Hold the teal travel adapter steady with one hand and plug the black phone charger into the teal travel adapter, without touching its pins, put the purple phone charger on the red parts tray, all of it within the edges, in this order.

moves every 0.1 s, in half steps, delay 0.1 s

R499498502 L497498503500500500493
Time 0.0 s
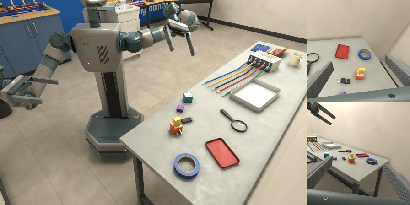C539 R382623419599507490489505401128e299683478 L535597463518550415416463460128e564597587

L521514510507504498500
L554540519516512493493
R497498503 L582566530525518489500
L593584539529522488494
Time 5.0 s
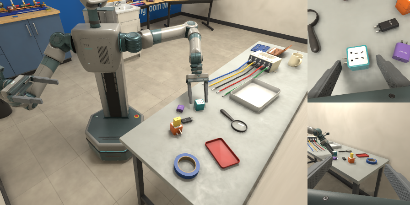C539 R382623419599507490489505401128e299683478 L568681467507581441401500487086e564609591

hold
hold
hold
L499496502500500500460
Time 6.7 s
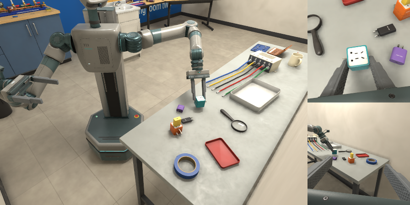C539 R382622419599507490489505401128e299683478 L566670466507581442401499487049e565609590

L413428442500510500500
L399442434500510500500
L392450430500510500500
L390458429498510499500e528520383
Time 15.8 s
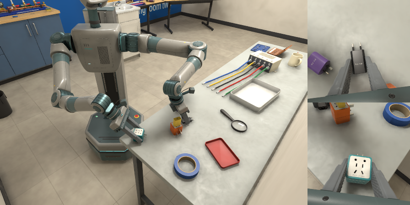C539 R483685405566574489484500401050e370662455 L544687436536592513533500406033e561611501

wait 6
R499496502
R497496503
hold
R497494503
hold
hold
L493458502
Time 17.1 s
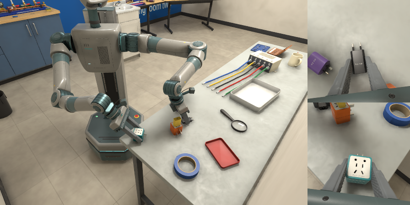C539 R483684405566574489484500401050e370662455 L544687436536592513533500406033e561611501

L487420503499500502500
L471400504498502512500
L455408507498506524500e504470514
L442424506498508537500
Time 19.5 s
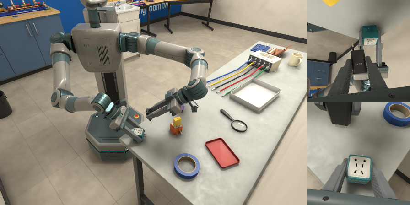C539 R483684405566574489483500401050e370661455 L489654412419558512489505401033e553618488

L457508461495508540500e452566442
L469526471497506529500e458568457
L479540485e468566470
L488534493e477548481
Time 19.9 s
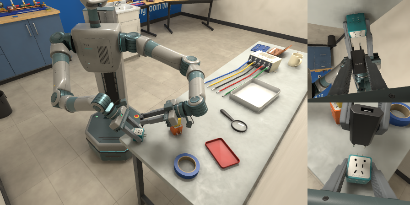C539 R483684405566574489483500401050e370661455 L483656406410541515484501401033e548626482

R497496503 Le486528491
L496506502
hold
hold
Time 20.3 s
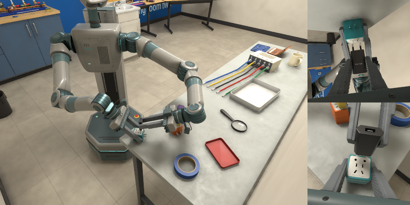C539 R483684405566574489484500401050e370662455 L482661405409539515484500401033e546632481

hold
L496502505499500502500
L496508507499502504500
L496512507
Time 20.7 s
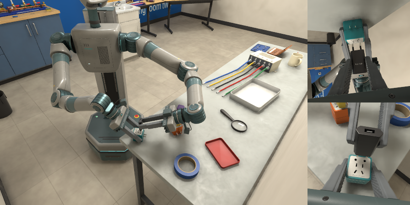C539 R483684405566574489484500401050e369662455 L482661405409538515484500401033e546632481

L496512505
L496512502
L496512502e490520494
L497508503
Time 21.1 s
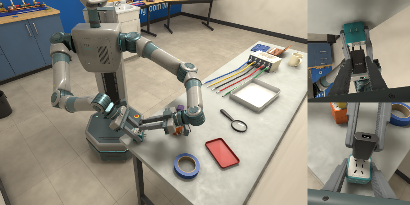C539 R483684405566574489484500401050e370662455 L481664405408537516483499401033e545634481

hold
hold
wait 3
L497506503
L497514503500500497500
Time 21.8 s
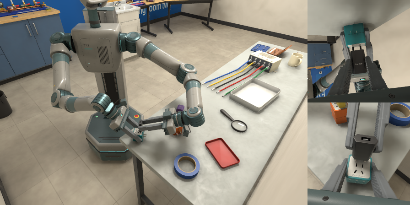C539 R483684405566574489483500401050e370662455 L481665405408537516483499401033e545636481

L496522502
L495526503500500494500
L495530503500500494500
L495530503498500493500
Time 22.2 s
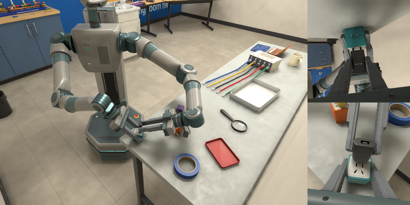C539 R483685405566574489483500401050e370662455 L481667405409537515483499401033e545637481

L495532503
L495530503501500493500
L495526503501500493500
L495524503
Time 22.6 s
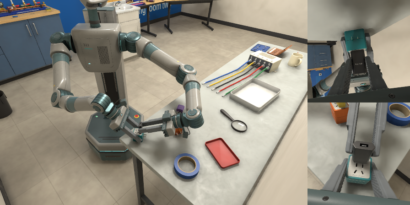C539 R483685405566574488483500401050e370662455 L481668405409538515484499401033e545637481

L497516503501500496500
L499504502500500500500
R499498502 L500496503500500503500
R500502503 L500490503500502503500
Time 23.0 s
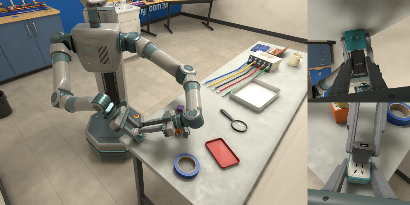C539 R483685405566574489483500401050e370662455 L481668405408537515484500401033e544638481

R499502502500498500500 L500488503
hold
hold
hold
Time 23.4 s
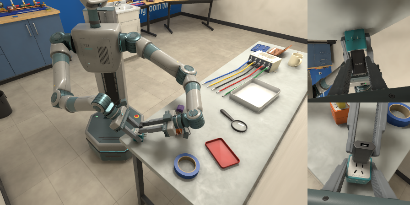C539 R483684405566574489484500401050e370662455 L482668405408537515483500401033e544638481

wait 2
R496504502 L497496503
R496500502500500500526 L496498502499500502523
hold
L497502503500500500500
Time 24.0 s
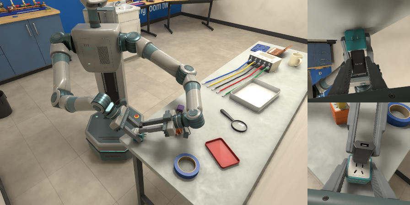C539 R483684405566574489484500401073e370662455 L482667405408537515484499401055e545638481

hold
R495496503 L503496503
R486484504 L533468501
R476468506e491494495 L564438502e501464493
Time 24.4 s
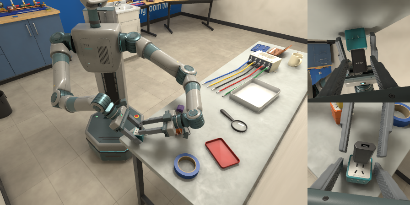C539 R483684405566574489484500401076e369662455 L482668405408537515483500401056e544638481

R471456507e485492493 L581426513502488494500
R468454507 L577430533506476490503
R468452507 L567444554507464485500
R467452509 L560454569509458484500
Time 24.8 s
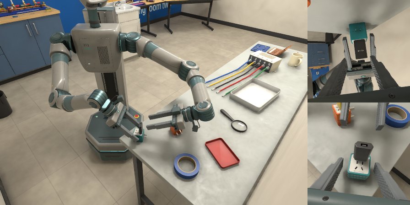C539 R479679406566574489484500401076e367661454 L493658406409539511489501401059e549631485

R468452507 L555464575510456482500
R466452506 L552470578511456483503
R469450506 L552476578511454483500
R471450507500500500504 L555482578511454483500
